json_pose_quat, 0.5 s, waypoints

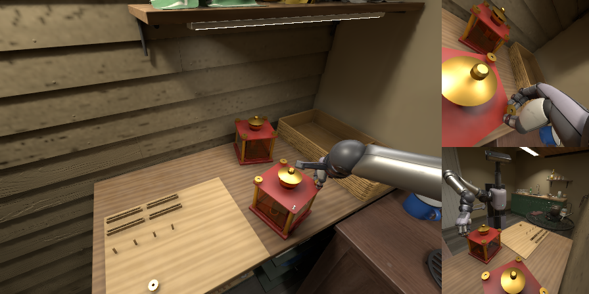R 528 -299 155, -1 -1 -100, 91 -41 0, 16, tips 12 25 104, 21 52 105, 5 55 105, -9 36 47. Base. Camera 137 -4 594, 79 -2 -61, -2 -100 0
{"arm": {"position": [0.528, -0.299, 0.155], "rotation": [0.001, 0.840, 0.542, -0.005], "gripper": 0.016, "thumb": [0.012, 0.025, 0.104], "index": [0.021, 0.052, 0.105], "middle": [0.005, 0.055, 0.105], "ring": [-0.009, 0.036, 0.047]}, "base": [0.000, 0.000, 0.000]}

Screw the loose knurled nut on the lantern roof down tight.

{"arm": {"position": [0.528, -0.299, 0.158], "rotation": [-0.001, 0.798, 0.603, -0.005], "gripper": 0.030, "thumb": [0.011, 0.017, 0.104], "index": [0.021, 0.061, 0.105], "middle": [0.006, 0.062, 0.105], "ring": [-0.009, 0.035, 0.051]}}
